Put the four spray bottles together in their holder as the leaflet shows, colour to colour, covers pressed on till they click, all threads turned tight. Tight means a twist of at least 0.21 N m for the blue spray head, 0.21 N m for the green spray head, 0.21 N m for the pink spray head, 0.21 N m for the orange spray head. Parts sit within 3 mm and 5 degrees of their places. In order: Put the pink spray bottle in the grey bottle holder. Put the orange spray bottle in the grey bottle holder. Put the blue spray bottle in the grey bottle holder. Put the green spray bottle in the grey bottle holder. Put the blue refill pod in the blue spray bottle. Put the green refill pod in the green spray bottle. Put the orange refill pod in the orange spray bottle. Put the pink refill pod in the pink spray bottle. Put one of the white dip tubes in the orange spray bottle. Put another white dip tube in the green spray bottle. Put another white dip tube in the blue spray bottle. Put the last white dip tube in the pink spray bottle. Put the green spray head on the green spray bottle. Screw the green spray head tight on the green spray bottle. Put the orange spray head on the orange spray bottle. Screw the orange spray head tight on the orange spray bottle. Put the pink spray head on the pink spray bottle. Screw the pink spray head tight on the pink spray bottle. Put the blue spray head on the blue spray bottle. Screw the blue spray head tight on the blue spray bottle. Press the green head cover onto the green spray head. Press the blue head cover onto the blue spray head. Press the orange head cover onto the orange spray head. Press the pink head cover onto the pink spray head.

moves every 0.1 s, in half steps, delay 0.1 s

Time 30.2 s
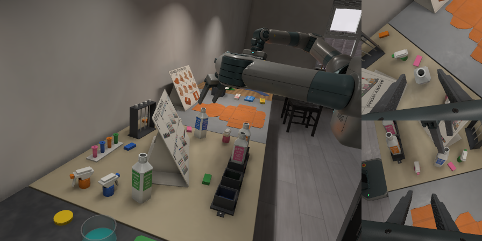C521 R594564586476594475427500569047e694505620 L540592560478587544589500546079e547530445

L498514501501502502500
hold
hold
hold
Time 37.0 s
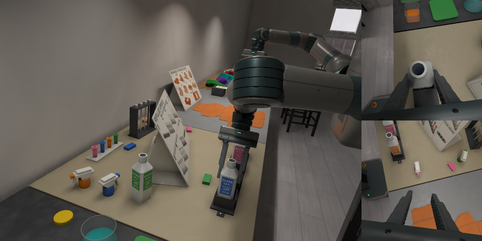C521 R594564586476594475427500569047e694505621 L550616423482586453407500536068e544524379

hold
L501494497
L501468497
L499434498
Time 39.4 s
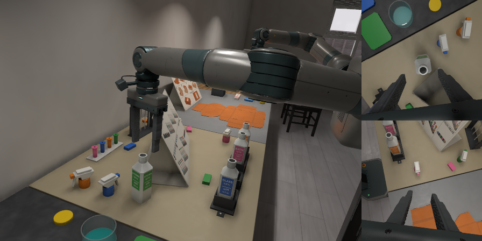C521 R594564586476594475427500569047e694505621 L478593425500600499424501565081e546520373

hold
hold
L502502499
hold
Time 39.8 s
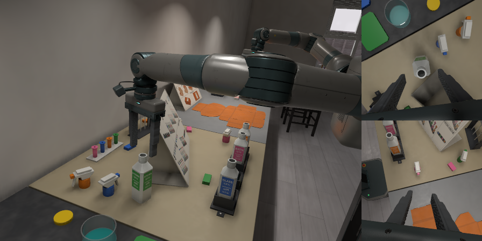C521 R594564586476594475427500569047e694505621 L477594425500600500424500565081e546521373

hold
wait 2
L504498500
hold
hold
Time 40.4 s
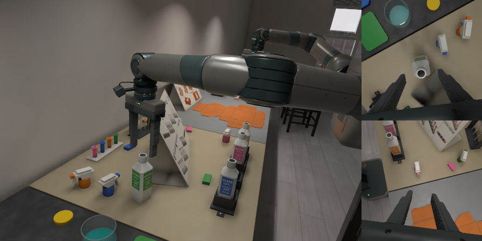C521 R594564586476594475427500569047e694505621 L478595425500600500424500565081e546521373

hold
hold
L501528497
L503558497
L502590495e491544510
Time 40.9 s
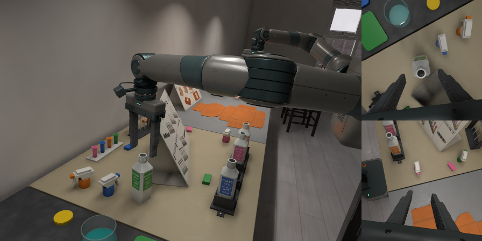C521 R595564586476594475427500569047e694505621 L478598425500600500424500565081e545522373

L502604495e490546513
L500600496
L500586496
L503558497
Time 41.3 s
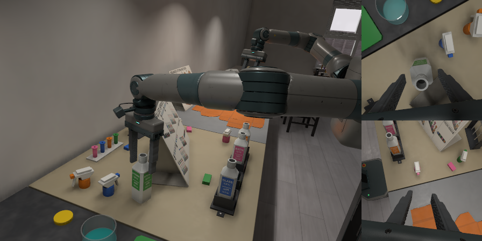C521 R594564586476594475427500569047e694505621 L477613424500600500424500565081e545529374

hold
L504510498
hold
hold
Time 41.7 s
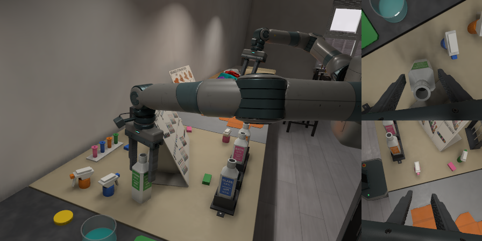C521 R594564586476594475427500569047e694505621 L478617424500600500424500565081e545531374

L502498499500500500469
hold
hold
hold
hold
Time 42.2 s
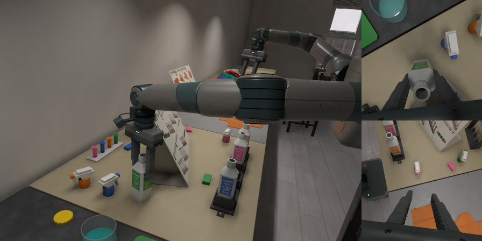C521 R594564586476594475427500569047e694505621 L478617424500600500424500565054e545531374

hold
L504468498
L510436498500502500500
L535400500500512500500
L565382500500524500500
L604386504500538500500
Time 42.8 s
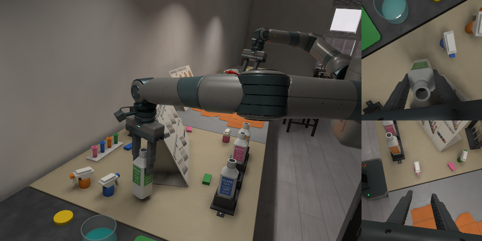C521 R594564586476594475427500569047e694505621 L480608424500600500426500567054e546525370

L630398503500550500500
L649414508501556497500e540454426
L657424516501562497500
L660434529500564496500
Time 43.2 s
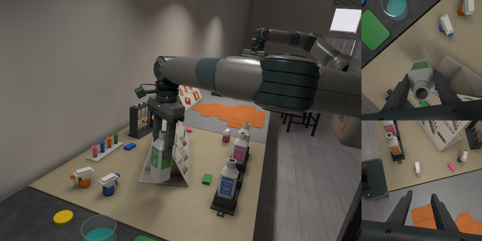C521 R595564586476594475427500569047e694505621 L498593426499600500445499583054e553517357

L663442539499566498500
L663454555499568498500
L660464564499570498500e500474511
L660472573499570498500e490470533
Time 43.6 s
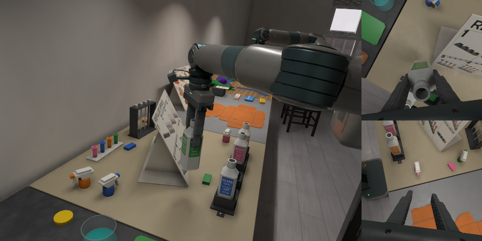C521 R594564586476594475427500569047e694505621 L522584432499600500476500597054e556513353

L657480578499570498500
L654498580501568497500
L649522578500566496500
L626562566500556496500
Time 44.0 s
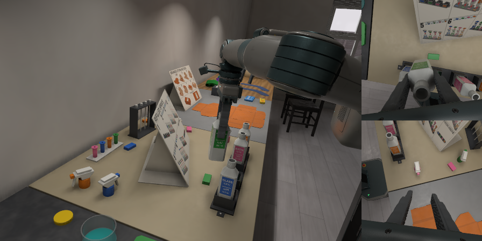C521 R594564586476594475427500569047e694505621 L546582444499600500513500599054e553510360

L598594552501544497500e463538566
L564606532501528497500e470546552
L536596517e478548535
L518564506
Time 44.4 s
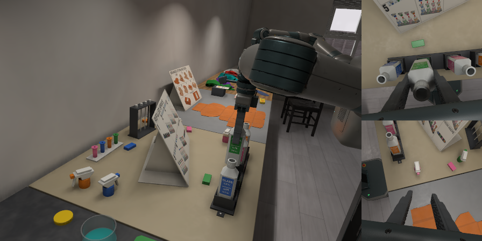C521 R594564586476594475427500569047e694505621 L560595452500600500535501594054e548515369

hold
hold
hold
hold
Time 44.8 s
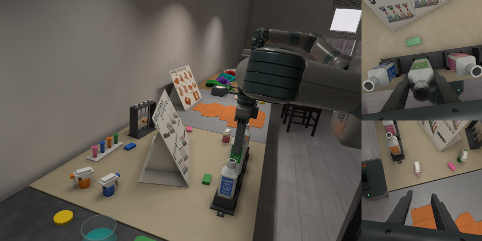C521 R594564586476594475427500569047e694505621 L561601452500600500536500593054e547518370

L501500497
L501502497
L502510499
L500518500
L500532500
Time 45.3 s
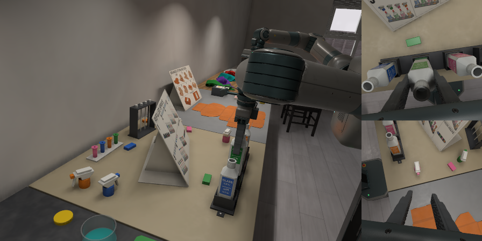C521 R594564586476594475427500569047e694505621 L561602453500600500536500593054e547519370

L500542500
L502550499
L501552497501502502500
L502550499
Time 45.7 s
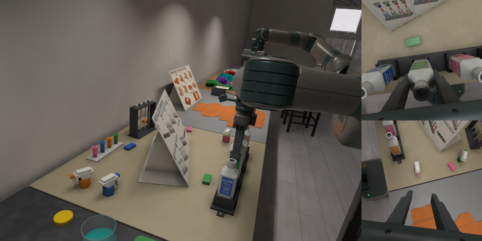C521 R594564586476594475427500569047e694505621 L561609453500600500536500593054e546523371

L503542497
L503528497
hold
L502506499
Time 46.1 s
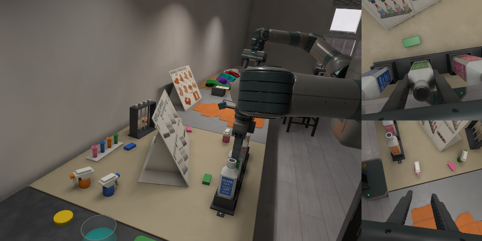C521 R594564586476594475427500569047e694505621 L561615453500600500537500593054e546527372

hold
hold
L501500497500500500518
L501500497
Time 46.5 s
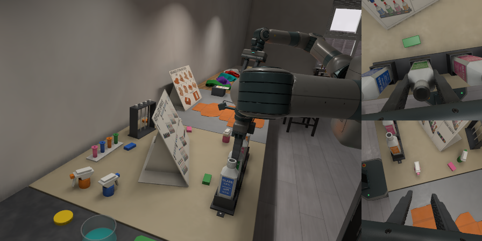C521 R594564586476594475427500569047e694505621 L561615453500600500537500593062e545527372

hold
hold
L502492499
L502466499e502476499
L502432499e506454498
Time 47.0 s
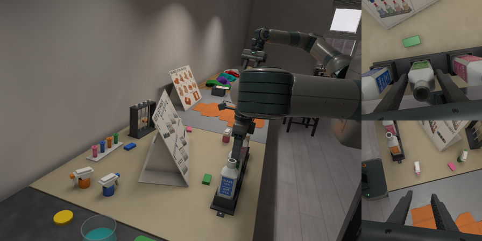C521 R594564586476594475427500569047e694505621 L561614453500600500537500593072e546527372

L501390497e512428493
L501358497
L501340497
L503338497
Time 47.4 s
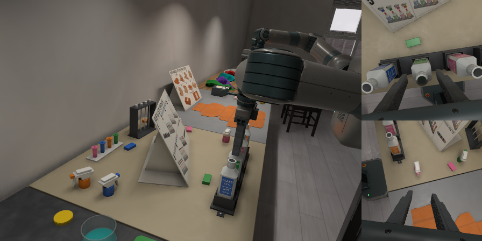C521 R594564586476594475427500569047e694505621 L561596453499600500537500593072e548515370

L503358497e522424491
L504388498e518438497
L504428498
hold
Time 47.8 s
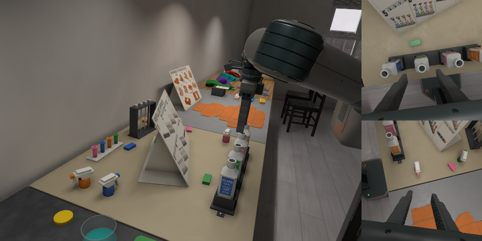C521 R595564586476594475427500569047e694505621 L561577453499600500537500593072e551504368

L501484497
hold
hold
hold
hold
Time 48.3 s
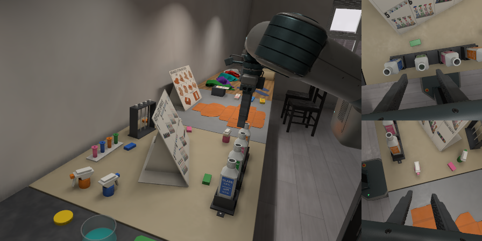C521 R594564586476594475427500569047e694505620 L561575453500600500537500593072e551503368

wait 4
B502501500
B509505500
L498500496 B520510500
L494502496 B531516500
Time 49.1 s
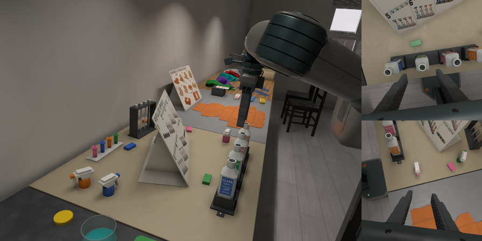C521 R592564586475594475428500569047e690505620 L558574452499600500537501593072e547503368

B540521500
B547525500
B552527500
B555528500
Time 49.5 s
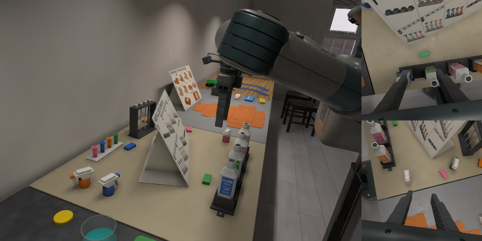C521 R569564583476594475427500569047e668505618 L536575450500600500537500593072e526504365

B555528500
B553527500
B549525500
B543522500
